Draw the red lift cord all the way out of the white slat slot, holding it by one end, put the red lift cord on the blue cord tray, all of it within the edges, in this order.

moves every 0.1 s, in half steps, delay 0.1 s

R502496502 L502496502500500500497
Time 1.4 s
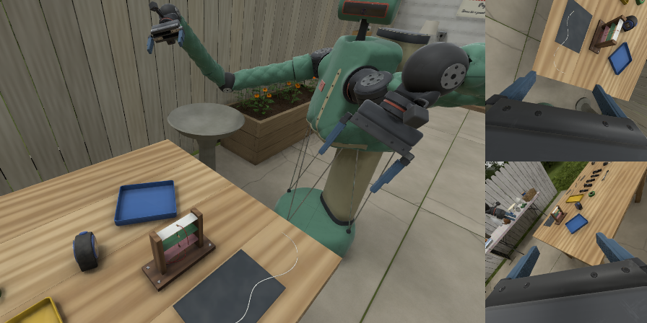C534 R434543498509541409404528503110e490605619 L559568351457590491424469557110e708515376

L496498498496500502500
L487500495493498507490
R502498504 L477504488487498511500
L468508483480498516492
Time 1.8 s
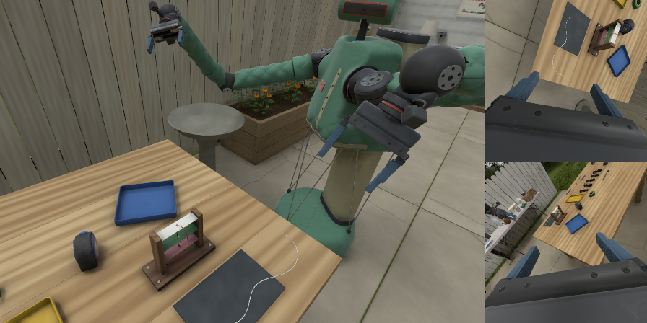C534 R434543498509541409404528503110e490605619 L557569350454588488424469557100e707515376

L458510480476498521500
L453510477473500525492
L449510473471502527500
L449510475473504529492
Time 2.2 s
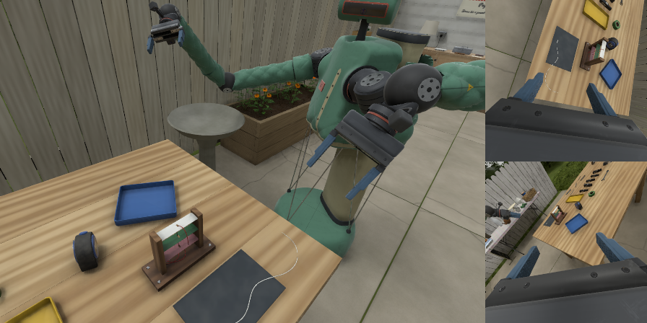C534 R434543498509541409404528503110e490605619 L546572344440574471430468563084e704517373

L449508477475506529500
L449508477475508529492
L451508479477512529500
L452508481477514527492
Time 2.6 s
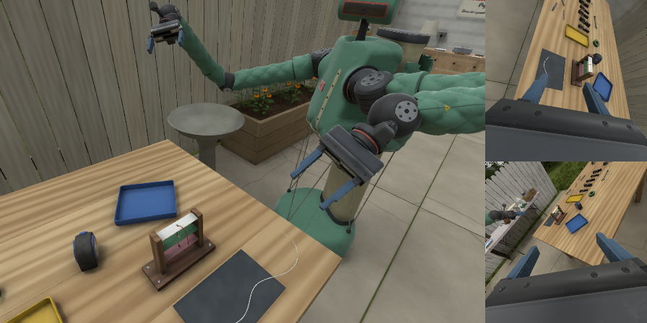C534 R434543498509541409404528503110e490605619 L536574339426557464439467572068e702522369

L452508483479518524500
L450508483480520522491e474572463
L450510485482522522500e466570463
L450510485484526520492e460560466
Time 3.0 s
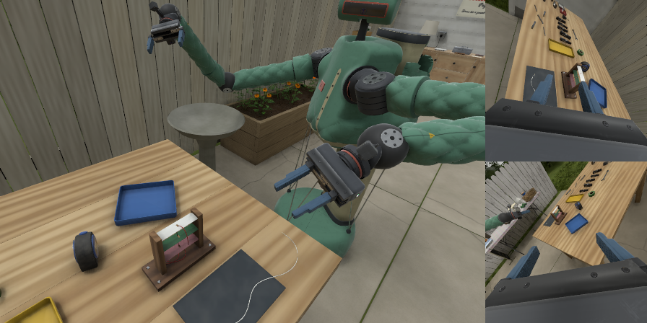C534 R434543498509541409404528503110e490605619 L523577335412536470458469585051e697538361

L452512487483528514500
L453514489483528512492
L455514491485528510500
L457514491487528505500
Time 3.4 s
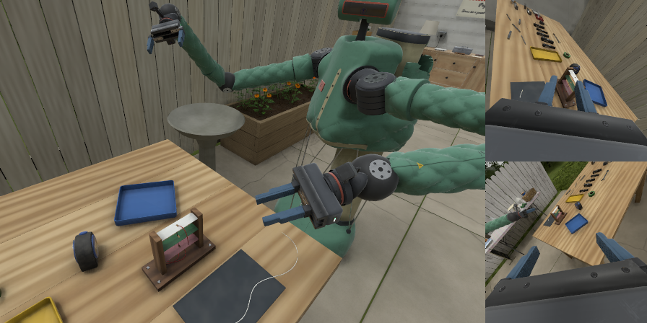C534 R434543498509541409404528503110e490605619 L513581332404525485479477595035e689543357

L459516492486528502492
L463514494488526499500
L467514496490524499493e434476481
L470516497490522497500e436490481
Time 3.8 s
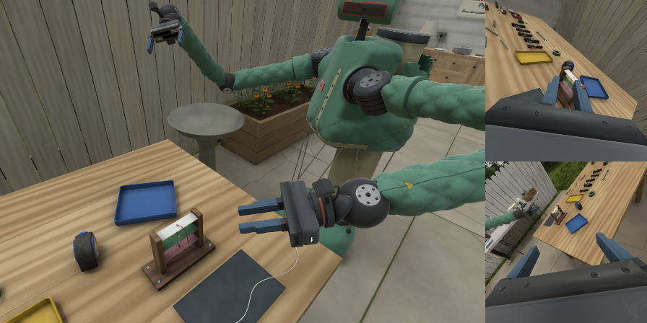C534 R434544498509541409404528503110e490605619 L504585330403525502498485599020e677535353

L470516497489522495500e436488483
R502496502 L470518499489522491500e432488483
L468522503489522489500e432492483
L468526505489522487500e428502482
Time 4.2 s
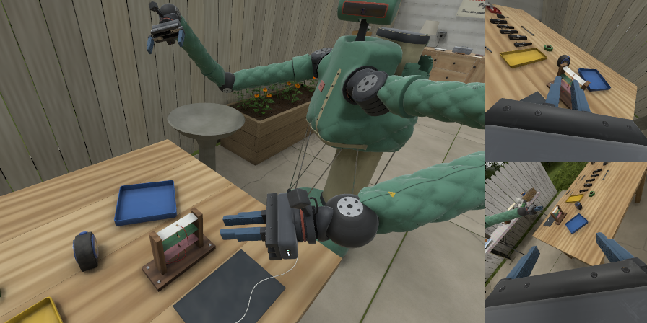C534 R434543498509541409404528503110e490605619 L497590329406531516514493599020e666531351

L471530509490522483500e432508483
L473536513488522479500e428510484
L475536515488520479500e434514485
L478534519488520479500e440518486
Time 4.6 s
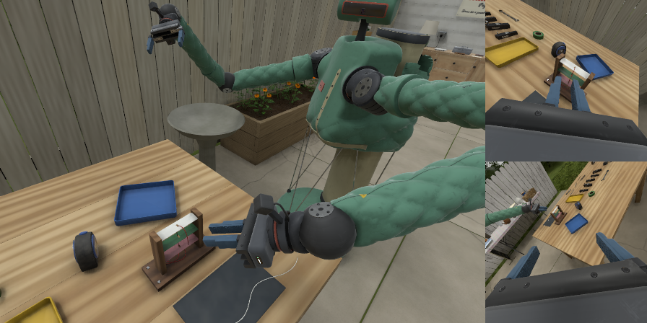C534 R434543498509541409404528503110e490605619 L490598331415545527529498596020e654531348

L484530516490516479500e444520488
L489522511492510483500
L495512509493506489500
L499502506
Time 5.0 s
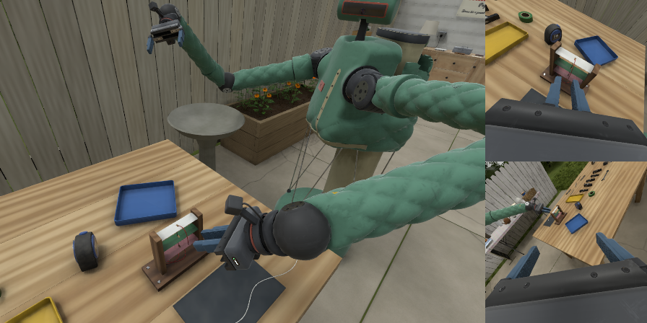C534 R434544498509541409404528503110e490605619 L487604333424557531537500593020e646531347

hold
L504496504
hold
L497498506
L483508514
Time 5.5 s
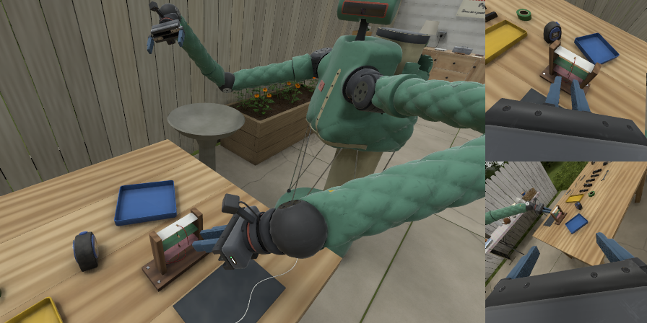C534 R434543498509541409404528503110e490605619 L487604334424558531538500593020e645531347

L474514521
L470516521
L474512519
L482508516
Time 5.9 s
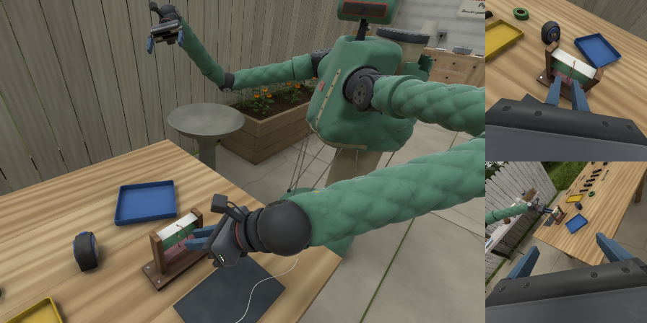C534 R434544497509541409404528503110e490605619 L481608337424558531538500593020e640535346

L491502511
hold
hold
L504494504500500500480
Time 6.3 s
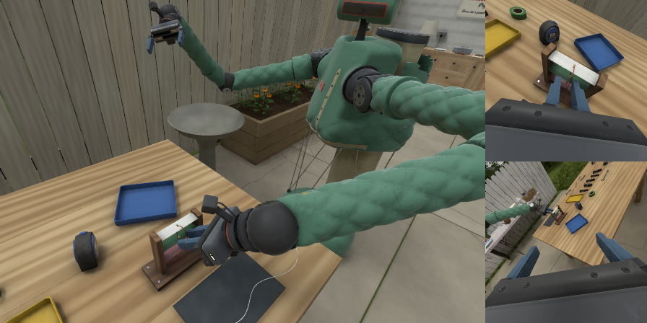C534 R434543498509541409404528503110e490605619 L478610338424558531538500593020e639537346

hold
hold
hold
L504494504
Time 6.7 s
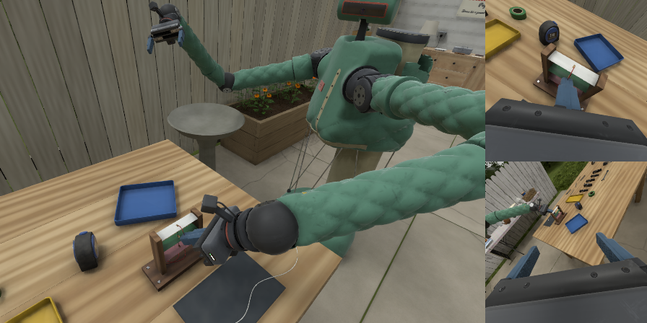C534 R434543498509541409404528503110e490605619 L478610338424558531538500593000e639537346

hold
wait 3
L512482497
L517468492
L517450492
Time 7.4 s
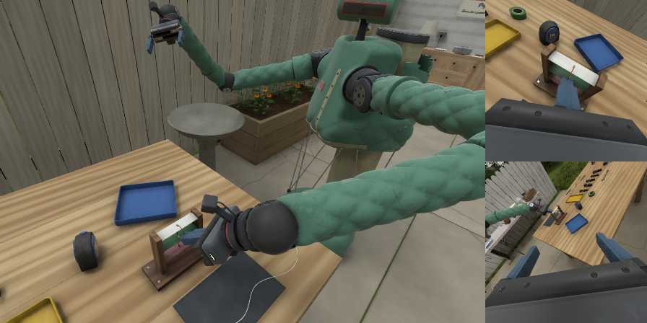C534 R434544497509541409404528503110e490605619 L479608337424558531538500593000e640535346

L510438499
L501420506500498502500
L493408513500494504500
L490398517501492506500
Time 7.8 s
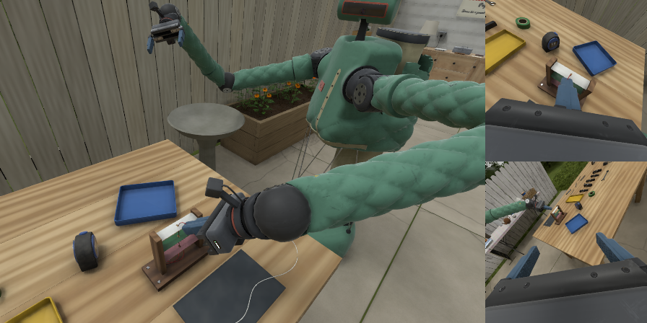C534 R434543498509541409404528503110e490605619 L480594337423557530536500593000e642526348

L488390519501492506500e488444517
L488388519503490506500e486438522
L488388517503490506500
L493388513501490506500
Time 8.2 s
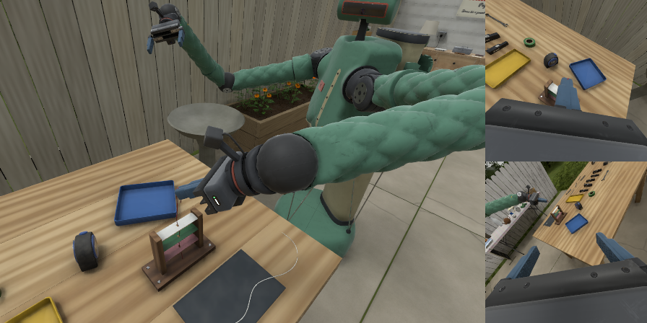C534 R434543498509541409404528503110e490605619 L477575340420554526531500595000e643516352

L501390506501490506500
L504390504501490506500
L504388502501490506500
L502390504503490506500
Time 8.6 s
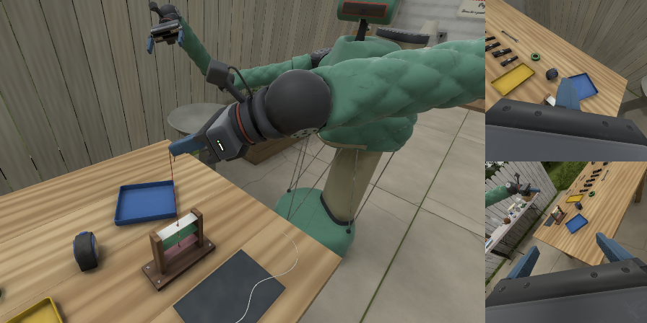C534 R434543498509541409404528503110e490605619 L476552341416550520524501597000e645503358

L502390504503490506500e491448529
L502396504501488506500e489446531
L502406504501488506500e489454527
L502428504501492506500e486470520
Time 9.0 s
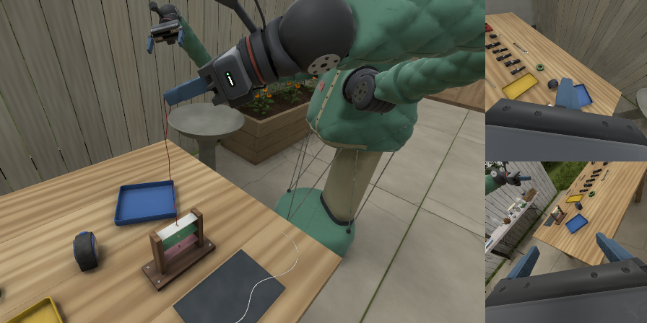C534 R434543498509541409404528503110e490605619 L476528341412546513515500599000e648488367

L502446502500494504500
L502472502
L502486502
L502496502500500502500
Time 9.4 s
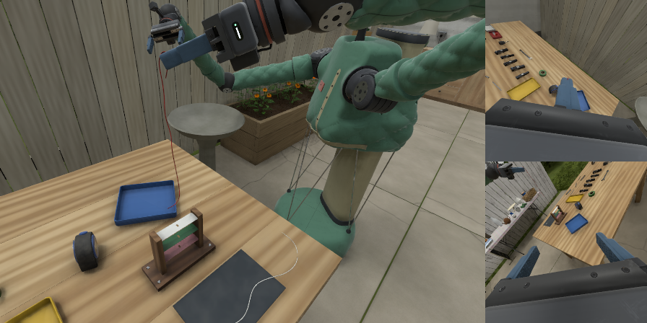C534 R434543498509541409404528503110e490605619 L476519341411544510511500599000e648484370

hold
L504496504
hold
hold
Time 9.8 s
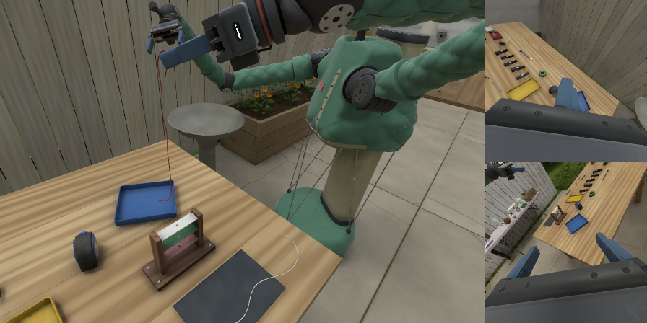C534 R434543498509541409404528503110e490605619 L476519341411544510511500599000e649485370

hold
hold
hold
hold
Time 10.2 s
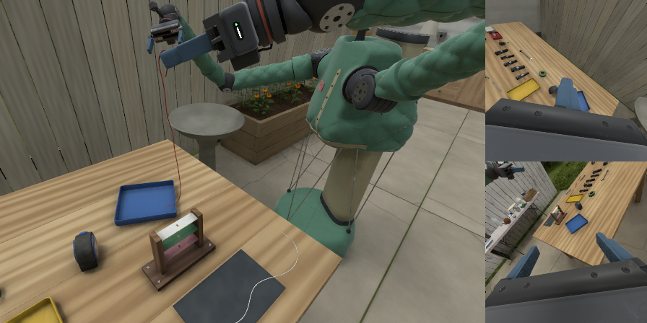C534 R434544498509541409404528503110e490605619 L476519341411544510511500599000e649485370

hold
hold
hold
hold
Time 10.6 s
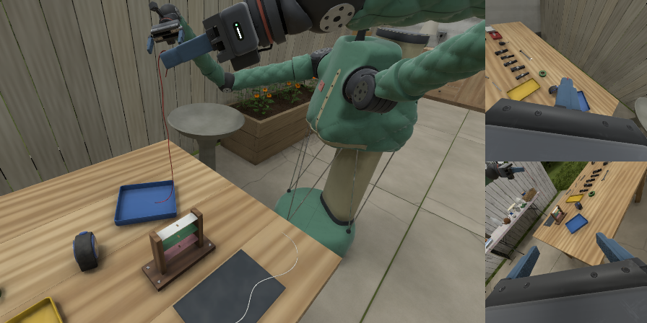C534 R434543498509541409404528503110e490605619 L476519341411544510511500599000e649485370

hold
hold
hold
hold
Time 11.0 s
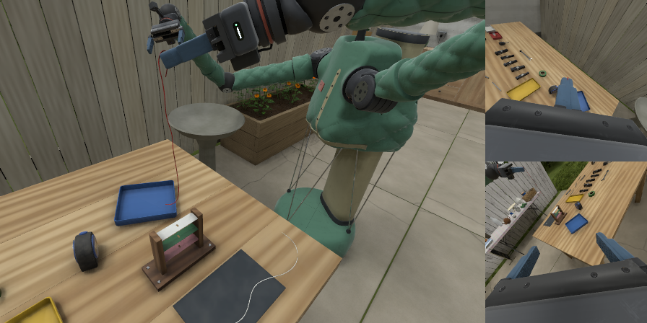C534 R434543498509541409404528503110e490605619 L476519341411544510511500599000e649485370

hold
hold
hold
hold
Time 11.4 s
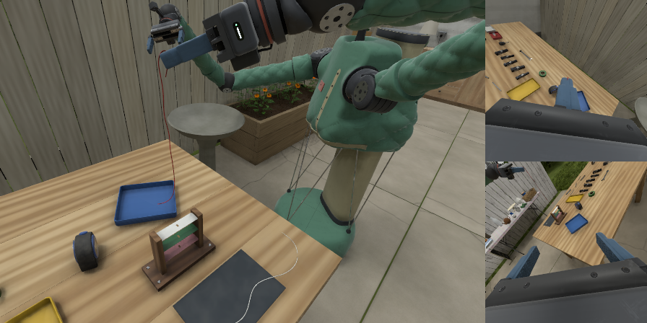C534 R434543498509541409404528503110e490605619 L476519341411544510511500599000e649485370

hold
hold
hold
hold
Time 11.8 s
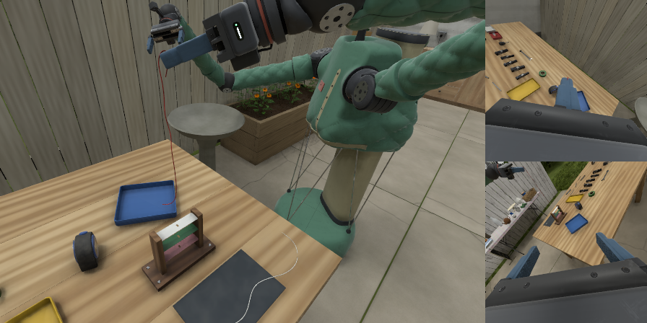C534 R434543498509541409404528503110e490605619 L476519341411544510511500599000e649485370

hold
hold
hold
hold
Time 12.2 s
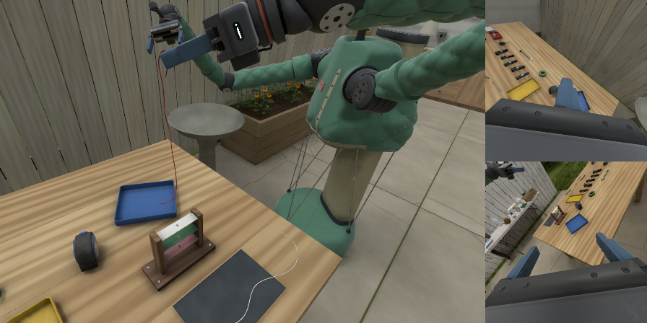C534 R434543498509541409404528503110e490605619 L476519341411544510511500599000e649485370

hold
hold
hold
hold
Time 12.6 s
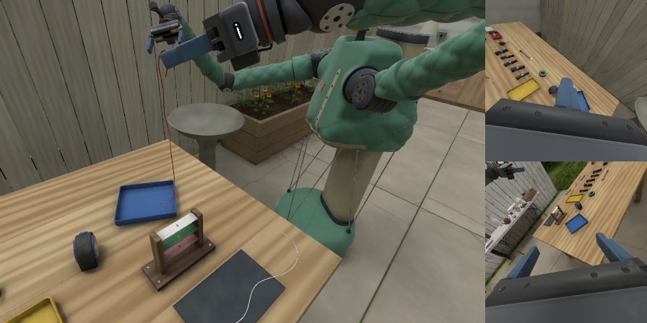C534 R434543498509541409404528503110e490605619 L476519341411544510511500599000e649485370

hold
hold
hold
hold
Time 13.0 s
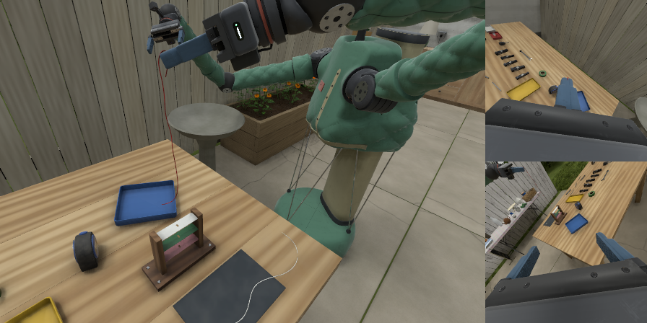C534 R434543498509541409404528503110e490605619 L476519341411544510511500599000e649485370

hold
hold
hold
hold
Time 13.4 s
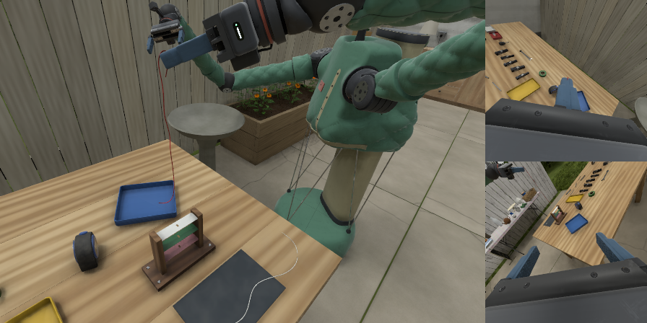C534 R434543498509541409404528503110e490605619 L476519341411544510511500599000e649485370

hold
hold
hold
hold
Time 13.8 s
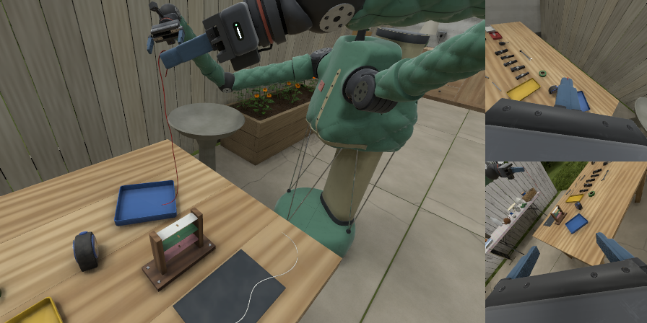C534 R434543498509541409404528503110e490605619 L476519341411544510511500599000e649485370

hold
hold
hold
hold
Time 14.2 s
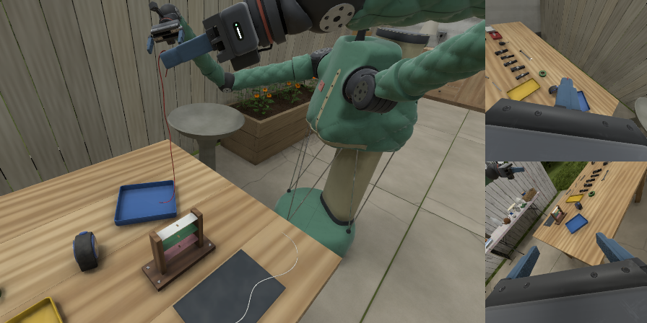C534 R434543498509541409404528503110e490605619 L476519341411544510511500599000e649485370

hold
hold
hold
hold
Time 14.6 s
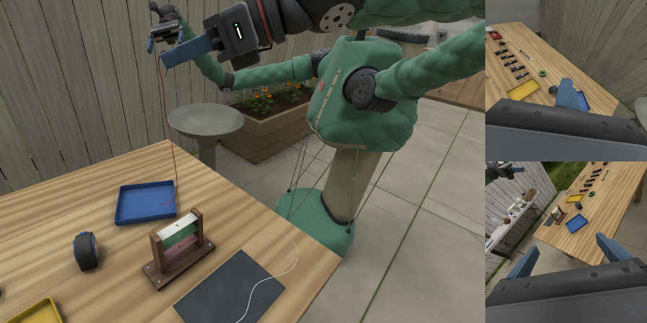C534 R434543498509541409404528503110e490605619 L476519341411544510511500599000e649485370

hold
hold
hold
hold
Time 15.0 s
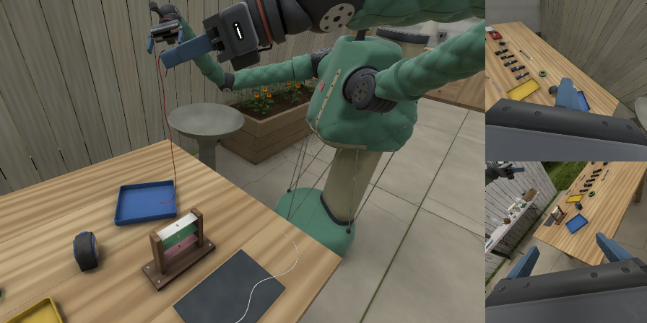C534 R434543498509541409404528503110e490605619 L476519341411544510511500599000e649485370

hold
hold
hold
L499494508500500498500
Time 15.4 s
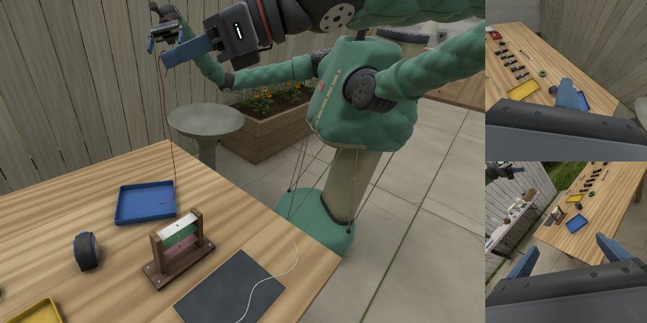C534 R434543498509541409404528503110e490605619 L476519341411544510511500599000e649485370

L494496515500498498500
L487496526500496496500
L484496534499496494500
L475496543499496494500
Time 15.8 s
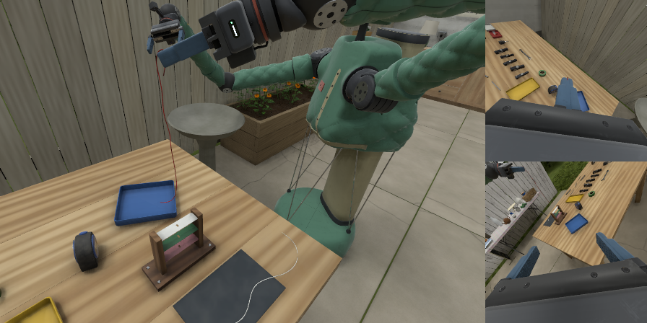C534 R434543498509541409404528503110e490605619 L474519345412546509509499600000e645479374

L469496552497496494500
L461502565499496494500
L454506573499494494500
L446514580499494494500
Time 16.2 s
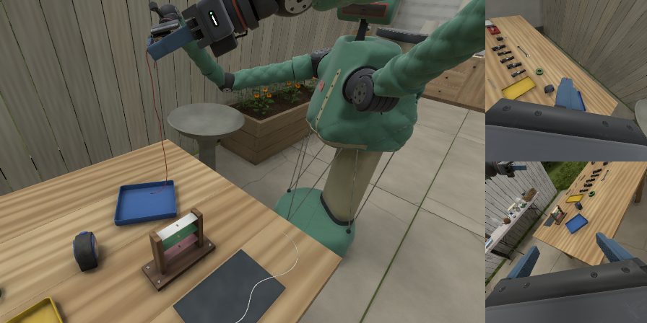C534 R434543498509541409404528503110e490605619 L467520354413549506507500600000e638472380

L443520589499496494500
L444532591499496494500
L447538584499496494500
L454548575499496494500
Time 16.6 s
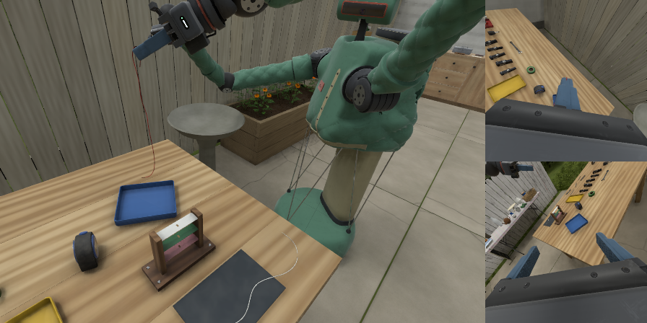C534 R434544498509541409404528503110e490605619 L455525372416553502503500600000e623461392

L457554567499496494500e409490534
L468560554500496496500e421510511
L473568545e427522496
L480570534e432526489
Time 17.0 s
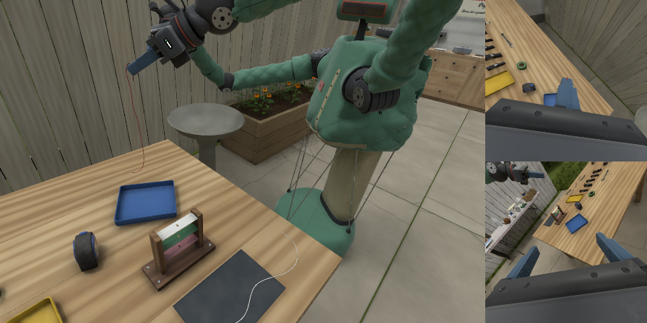C534 R434544498509541409404528503110e489605619 L445539387418557500499500600000e606458400

L487570526500500500500e436526489
L494570515e440526488
L496570502e442530488
L497568492
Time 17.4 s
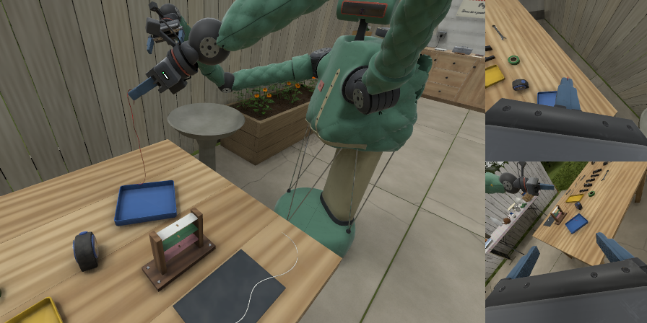C534 R434543498509541409404528503110e490605619 L441555390418557499499500600000e597461398

L498568486
L498566480
L498566478e449544473
L494566481e445544478
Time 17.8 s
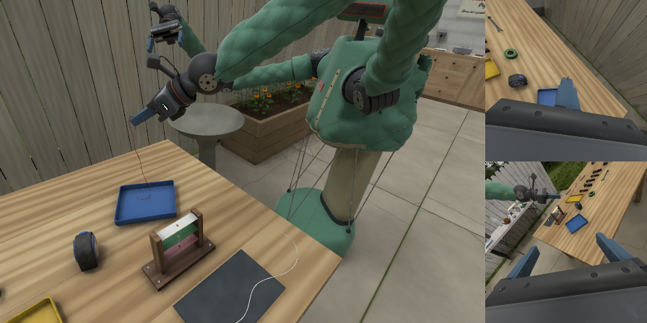C534 R434543498509541409404528503110e490605619 L440570387418557500499500600000e591468393

L490566485e441548478
L487568489500500496500e440550480
L483566496499500492500e436548489
L480566502499500492500
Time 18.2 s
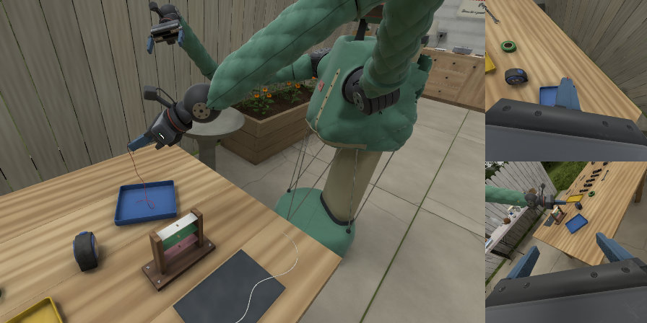C534 R434544498509541409404528503110e490605619 L438584384419558500500500600000e585473391

L478566504501500490500
L482566504501500490500
L489568507499500490500
L503566508499500490500
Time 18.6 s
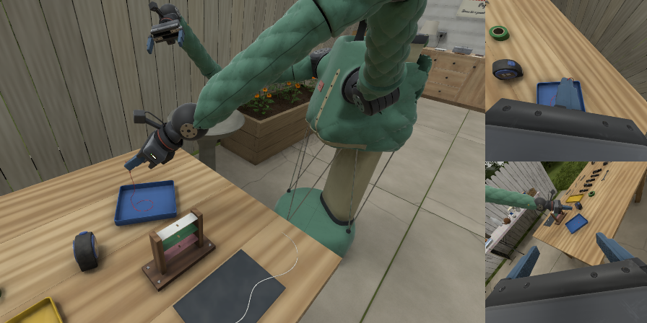C534 R434544498509541409404528503110e489605619 L433599384423564500500499600000e574480390

L517564510499500490500
L535558510499500492500
L545552511499500492500
L547544509501498494500
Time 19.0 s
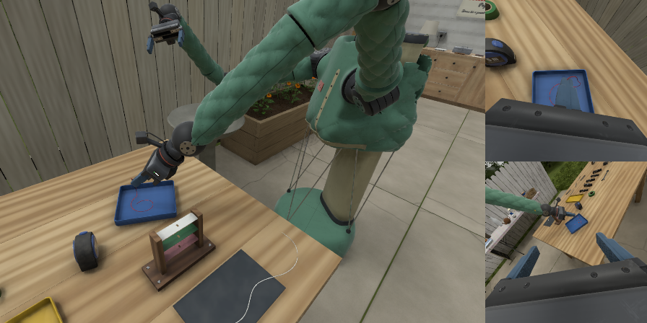C534 R434544498509541409404528503110e490605619 L437615385428570500500500600000e566484392

L543538507501498494500
L537532508499500494500
L529526507
L521516504500500498500
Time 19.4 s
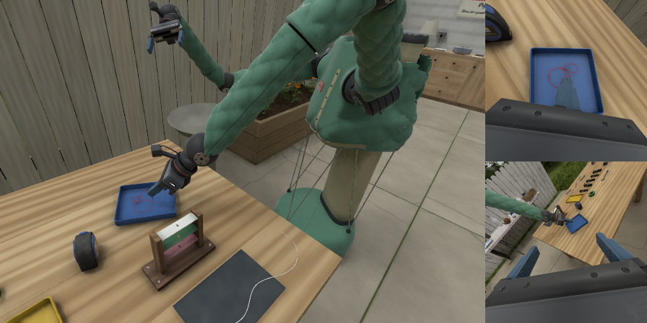C534 R434543498509541409404528503110e490605619 L446623386431573499499500600000e565484393

L515510504
L508502503
hold
hold
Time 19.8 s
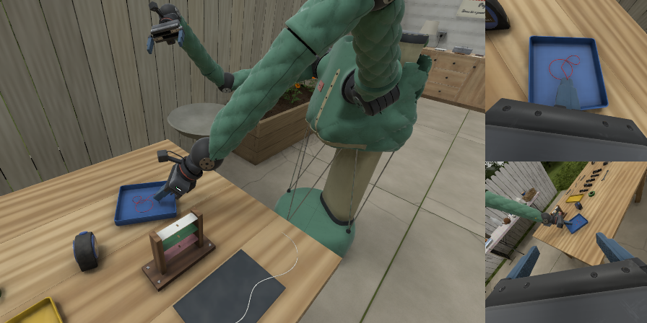C534 R434543498509541409404528503110e490605619 L448626387432573499499500600000e565485393

hold
hold
L502494504
L502492504
L502492504
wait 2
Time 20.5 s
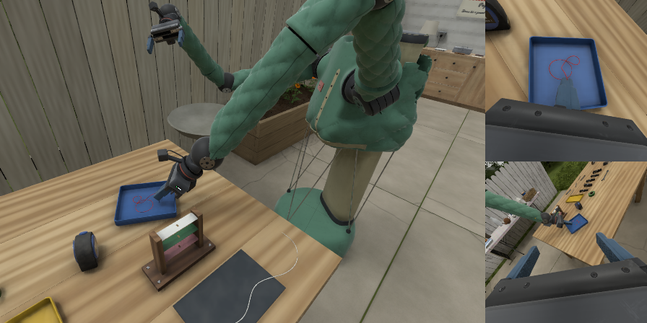C534 R434543498509541409404528503110e490605619 L448625387432573499499500600000e565484393

L502496502500500500520
hold
hold
hold
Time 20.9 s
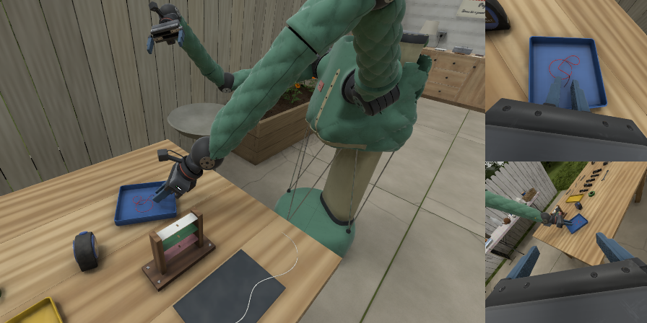C534 R434544498509541409404528503110e490605619 L448625387432573500499500600020e565484393

hold
L510494503
L523492504
L534478502
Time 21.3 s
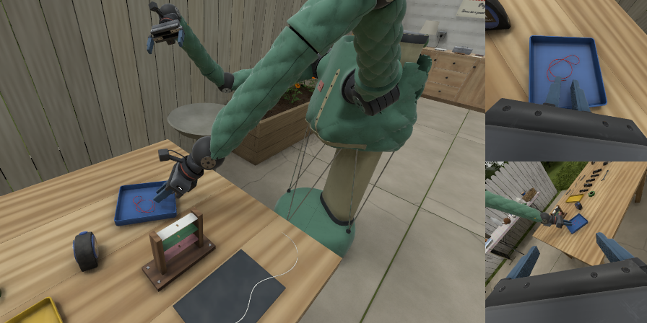C534 R434544498509541409404528503110e490605619 L450625387432573499499500600020e566483393

L540462502500500500515
L536434502
L530410503500500500535
L523394504
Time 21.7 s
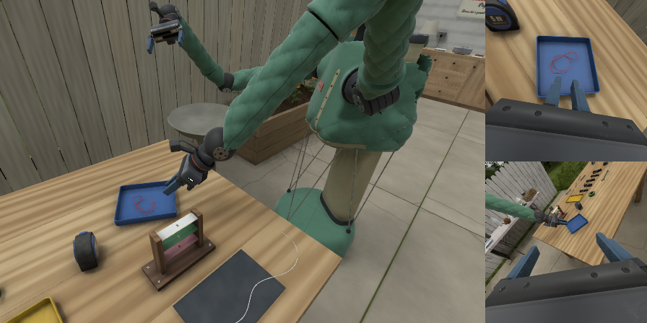C534 R434543498509541409404528503110e490605619 L457613387432573499499500600041e578474394

L517390504498500500529
L512400503
L508420501500500498500
L504450502
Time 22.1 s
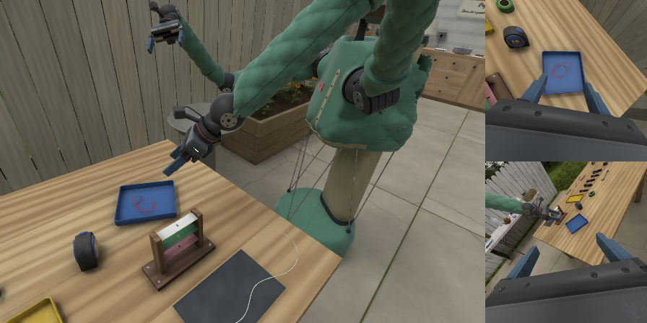C534 R434543498509541409404528503110e490605619 L460593387432573499499500600070e591465396

L502476502
hold
hold
hold
